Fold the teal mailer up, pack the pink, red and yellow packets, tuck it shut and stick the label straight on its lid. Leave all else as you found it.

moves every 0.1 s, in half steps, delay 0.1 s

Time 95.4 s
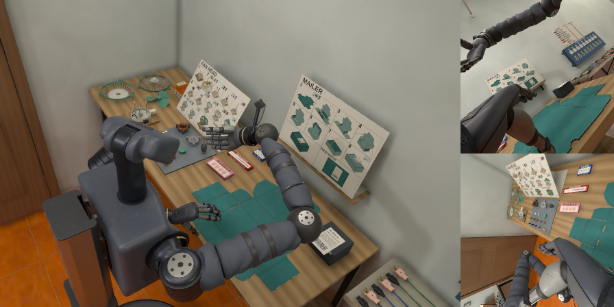C542 R497693502401493510501578563096t515488623i521606624m504606625r487607622l472604602e566693404 L504777466576564510436577491096t515512623i521394624m504394625r487393622l472396602e414756531

R511432505464516589500e510546490
R526436506460512589500e509548489
R540442508457510591500e508550490
R556452514455508593500e508550484
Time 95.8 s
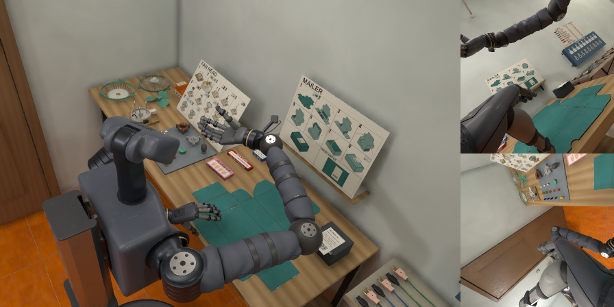C542 R505675505433434534446575539096t515488623i521606624m504606625r487607622l472604602e568703402 L504777466576564510436577491096t515512623i521394624m504394625r487393622l472396602e414756531

R569464518453506594500e505550487
R579476518452502595500e505550482
R584494519450498596500e503550480
R588510521449496594500e502548482
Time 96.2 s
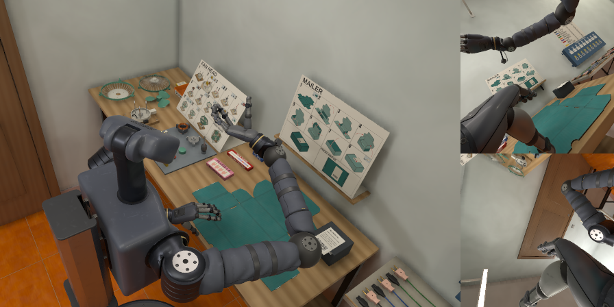C542 R522671510481422559410538521096t515488623i521606624m504606625r487607622l472604602e569713398 L504777466576564510436577491096t515512623i521394624m504394625r487393622l472396602e414756531

R588526521449494594500e501546480
R584542519450490596500e498550480
R578554516452486595500e496548481
R571566514453484594500e495548479
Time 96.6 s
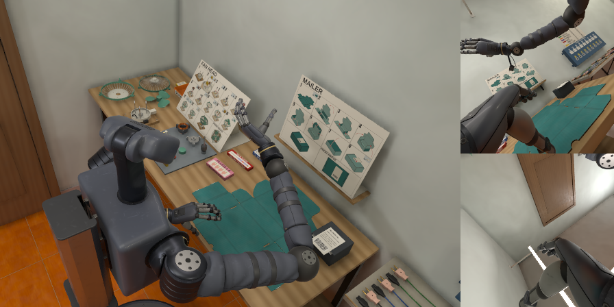C542 R545682516525459587407466511096t515488623i521606624m504606625r487607622l472604602e569723394 L504777466576564510436577491096t515512623i521394624m504394625r487393622l472396602e414755531

R561578511455484593500e496544476
R550592512451484591500e494542477
R540612516443486586500e492540481
R525628519437488566500
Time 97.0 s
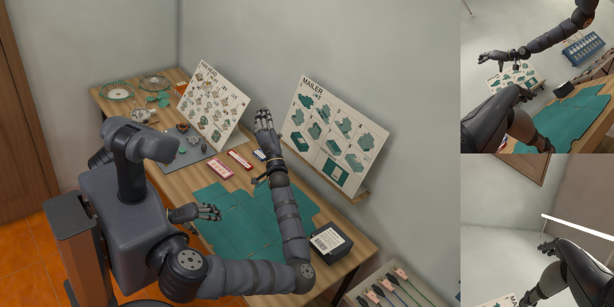C542 R554703519527507596440424523096t515488623i521606624m504606625r487607622l472604602e568731389 L504777466576564510436577491096t515512623i521394624m504394625r487393622l472396602e414756531

R511630516434492539500
R505616511437494518500e493516505
R501608502441494507500e497504510
R503598490446494504500e500496507
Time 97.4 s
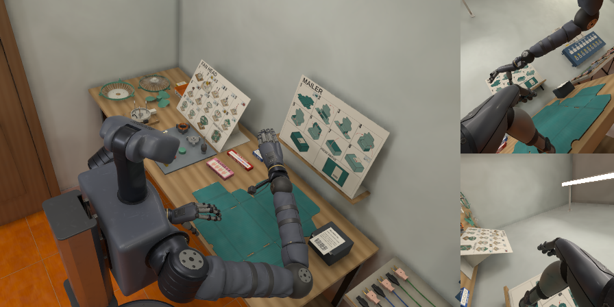C542 R555734520516559580452434558096t515488623i521606624m504606625r487607622l472604602e567733390 L504777466576564510436577491096t515512623i521394624m504394625r487393622l472396602e414756531

R503594480448492502500e500496507
R502586474448492502500e499496508
R500576468451492503500e499496508
R499568464453494503500e500496507
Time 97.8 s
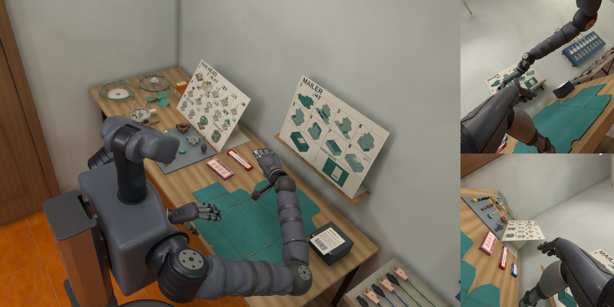C542 R555753513510584553450458576096t515488623i521606624m504606625r487607622l472604602e567733392 L504777466576564510436577491096t515512623i521394624m504394625r487393622l472396602e414755531

R497560461458494503500e500496507
R498554460461494503500e499498506
R498546460463492504500e500494507
R498538460466492504500e500496507
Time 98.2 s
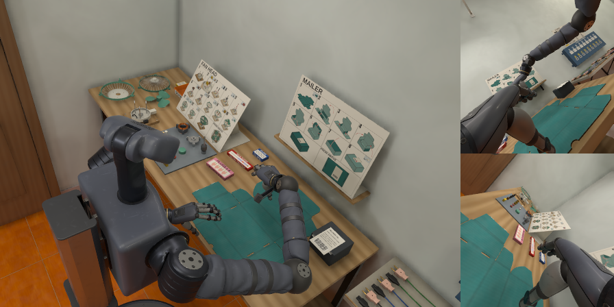C542 R555765503505596528446479582096t515488623i521606624m504606625r487607622l472604602e567732393 L504777466576564510436577491096t515512623i521394624m504394625r487393622l472396602e414756531

R498530462470494502500e499498506
R497526465472496502500e498500504
R499522467475496503500e499498506
R498516470480496502500e500498503
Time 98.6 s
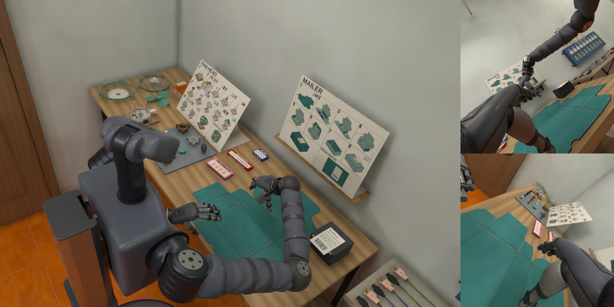C542 R554771495503600508444495583096t515488623i521606624m504606625r487607622l472604602e566732394 L504777466576564510436577491096t515512623i521394624m504394625r487393622l472396602e414756531

R498512477484496501500
R499510481487496502500
R500508486490498502500
R500504490493500500500
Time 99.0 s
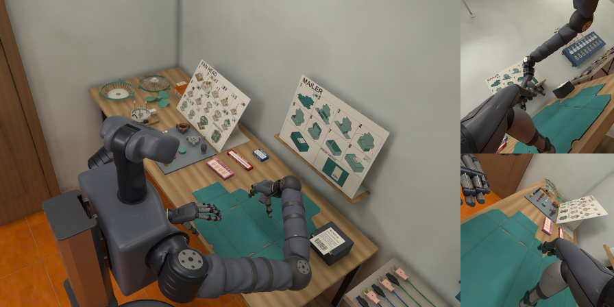C542 R554773491501600500442501582096t515488623i521606624m504606625r487607622l472604602e566731394 L504777466576564510436577491096t515512623i521394624m504394625r487393622l472396602e414756531

hold
R499500498
R499500498
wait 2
R501506504t500506501i500494501m500493500r500493500l500495503 L500504500t500494501i500506501m500507500r500507500l500505503
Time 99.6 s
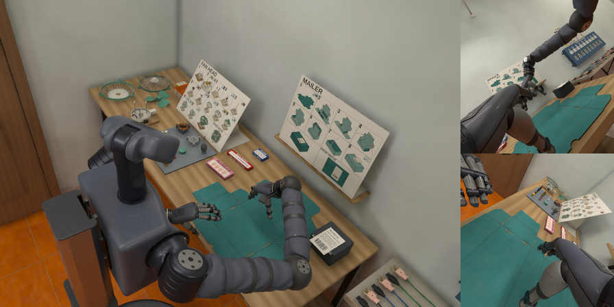C542 R554773490502600498442502582096t515488623i521606624m504606625r487607622l472604602e567731394 L504777466576564510436577491096t515512623i521394624m504394625r487393622l472396602e414756531

R504510509498498501500t500512501i500488501m500488500r500488500l500491505 L500510500t500489501i500512501m500512500r500512500l500509505
R505512514t500512501i500487501m500488500r500488500l500491504 L500512500t500488501i500513501m500512500r500512500l500509504
R505512514t500513500i500488500m500488500r500488500l501490504 L499512498t500487500i500512500m500512500r500512500l501510504
R504514512t500512500i500489500m500488500r500488500l501492503 L499512498t500488500i500511500m500512500r500512500l501508503
